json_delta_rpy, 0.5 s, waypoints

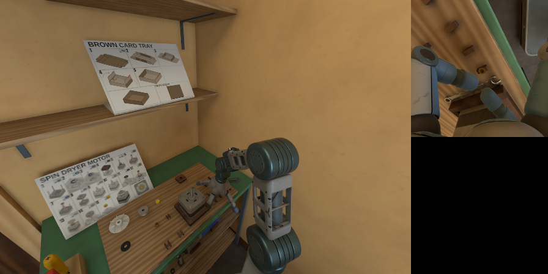R 488 -121 47, 14 8 -99, -54 84 -1, 12, tips 0 -15 127, 124 0 139, 0 15 127, -124 0 138. Base. Camera 24 129 731, 80 -33 -50, -38 -93 0

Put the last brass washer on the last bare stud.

{"arm": {"position": {"x": 0.0, "y": 0.0, "z": -34.0}, "rotation": {"roll": 0.0, "pitch": 0.4, "yaw": 0.2}, "grip": 0.06, "thumb": {"thumb_x": 0.0, "thumb_y": 0.1, "thumb_z": -0.1}, "index": {"index_x": -0.3, "index_y": 0.0, "index_z": 0.0}, "middle": {"middle_x": 0.0, "middle_y": -1.0, "middle_z": 0.0}, "ring": {"ring_x": 0.4, "ring_y": 0.0, "ring_z": 0.2}}, "base": {"forward": 0.4, "left": 0.0, "turn_left": 0.0}}
